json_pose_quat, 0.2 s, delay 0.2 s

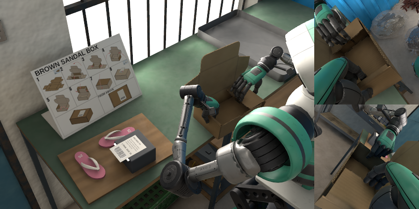R 363 -209 898, 3 28 -96, 11 95 28, 78, tips 16 -12 123, 21 80 126, 4 81 125, -12 80 122, -28 104 102. L 384 3 879, 1 1 -100, 11 99 1, 0, tips 16 -43 122, 17 -61 124, 6 -46 62, -10 -43 56, -22 -41 51. Base. Camera -189 792 1867, 54 -48 -69, -66 -75 1
{"right": {"position": [0.363, -0.209, 0.898], "rotation": [0.007, 0.054, 0.988, 0.141], "gripper": 0.078, "thumb": [0.016, -0.012, 0.123], "index": [0.021, 0.080, 0.126], "middle": [0.004, 0.081, 0.125], "ring": [-0.012, 0.080, 0.122], "little": [-0.028, 0.104, 0.102]}, "left": {"position": [0.384, 0.003, 0.879], "rotation": [0.005, 0.053, 0.999, 0.007], "gripper": 0.000, "thumb": [0.016, -0.043, 0.122], "index": [0.017, -0.061, 0.124], "middle": [0.006, -0.046, 0.062], "ring": [-0.010, -0.043, 0.056], "little": [-0.022, -0.041, 0.051]}, "base": [0.000, 0.000, 0.000]}

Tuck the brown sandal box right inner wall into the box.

{"right": {"position": [0.363, -0.214, 0.872], "rotation": [0.000, 0.056, 0.998, 0.027], "gripper": 0.075, "index": [0.021, 0.076, 0.125], "middle": [0.004, 0.082, 0.125], "ring": [-0.012, 0.073, 0.122], "little": [-0.028, 0.105, 0.102]}, "left": {"position": [0.383, 0.004, 0.870], "rotation": [0.001, 0.054, 0.998, 0.012], "thumb": [0.019, -0.067, 0.109], "index": [0.020, -0.034, 0.112], "middle": [0.006, -0.045, 0.063], "ring": [-0.010, -0.042, 0.056], "little": [-0.021, -0.041, 0.051]}}
